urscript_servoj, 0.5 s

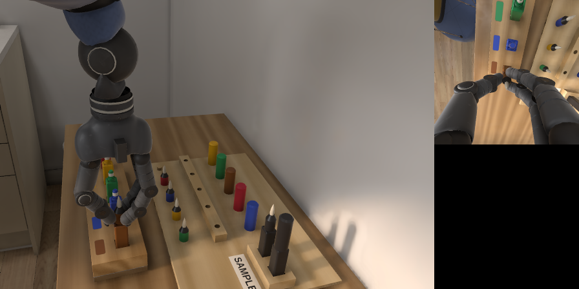R joints 117 36 -115 124 -71 13 155, 628 -144 113, 0 0 -100, 94 34 0, 2, tips 0 -17 178, 15 7 176, -15 8 176. Torso joints 591. Camera 718 -651 517, 11 87 -47, 99 -9 6
servoj([2.0392, 0.6202, -2.0022, 2.1556, -1.2455, 0.2339, 2.7134])
rq_move(251)
set_thumb([0.000, -0.017, 0.178])
set_index([0.015, 0.007, 0.176])
set_middle([-0.015, 0.008, 0.176])
set_torso([0.591])

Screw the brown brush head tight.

servoj([2.0394, 0.6190, -2.0006, 2.1561, -1.2453, 0.2333, 2.7141])
rq_move(248)
set_thumb([0.000, -0.019, 0.178])
set_index([0.015, 0.009, 0.176])
set_middle([-0.015, 0.009, 0.176])
